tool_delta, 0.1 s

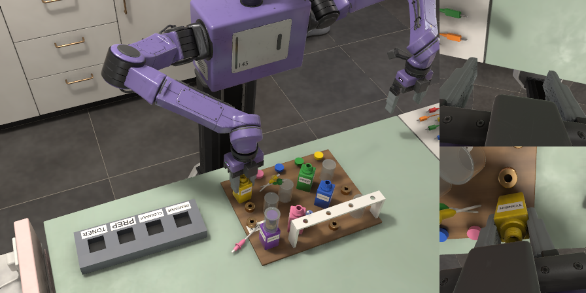R 64 1044 841, 0 100 0, -88 0 -48, 39. L 562 990 1110, 0 100 0, -91 0 -41, 94. Base. Camera 1971, 0 73 68, 100 0 0

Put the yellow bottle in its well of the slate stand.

R500501490500500500461 L500500500 B500500500
